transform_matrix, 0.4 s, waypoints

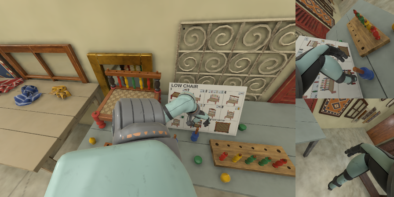R 534 -212 398, -1 0 -100, 100 0 -1, 81, tips 13 -10 103, 18 89 104, 3 90 105. L 327 408 153, -1 0 -100, -100 5 1, 50, tips 13 -8 105, 21 -71 105, 6 -71 106. Base. Head 81 43. Camera 42 83 712, 6 72 -69, 99 -15 -7
right matrix: 0.003 1.000 -0.009 0.534 1.000 -0.003 -0.001 -0.212 -0.001 -0.009 -1.000 0.398; gripper: 0.081; thumb: 0.013 -0.010 0.103; index: 0.018 0.089 0.104; middle: 0.003 0.090 0.105
left matrix: -0.050 -0.999 -0.010 0.327 -0.999 0.050 0.002 0.408 -0.002 0.010 -1.000 0.153; gripper: 0.050; thumb: 0.013 -0.008 0.105; index: 0.021 -0.071 0.105; middle: 0.006 -0.071 0.106
base: 0.000 0.000 0.000
head: 1.417 0.751

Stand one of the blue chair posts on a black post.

right matrix: 0.003 1.000 -0.009 0.534 1.000 -0.003 -0.001 -0.212 -0.001 -0.009 -1.000 0.399
left matrix: -0.065 -0.998 -0.007 0.325 -0.998 0.065 0.006 0.407 -0.005 0.008 -1.000 0.063; gripper: 0.051; thumb: 0.013 -0.008 0.104
